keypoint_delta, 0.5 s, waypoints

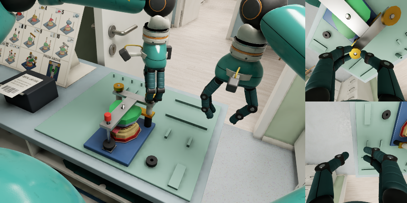R 190 308 385, -1 100 0, -91 -1 42, 35, tips 0 -26 145, 12 26 147, -12 25 147. L 23 331 480, 1 100 -3, -23 3 97, 18, tips 0 18 145, 12 -17 146, -12 -18 146. Base. Camera 467, 5 60 80, 100 -8 0

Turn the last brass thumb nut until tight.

R500500500496500501504500498t500500500i500500500m500499499 L505499498518500481466501523t500470483i500523490m500525488 B500500500
